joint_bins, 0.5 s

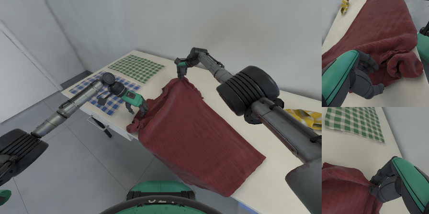R joints 83 1 -44 13 54 -49 -19, 751 -129 863, 0 -1 -100, 93 37 0, 0, tips 14 32 124, 21 47 124, 3 48 126, -12 47 122, -28 49 109. L joints 50 38 -46 87 88 -81 -67, 484 128 820, -1 0 -100, 15 99 0, 36, tips 15 -21 124, 21 -72 125, 4 -73 125, -12 -73 122, -28 -75 109. Torso joints 243. Base. Head 0 43. Camera 136 0 1291, 64 0 -77, 0 -100 0

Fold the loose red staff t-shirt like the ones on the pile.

128 128 128 128 128 128 128 0 128 128 128 128 128 128 128 128 128 128 128 128 128 128 128 124 125 126 119 125 133 119 96 128 128 128 128 128 128 128 128 128 128 128 128 128 128 128 128 128 128 128 128 128
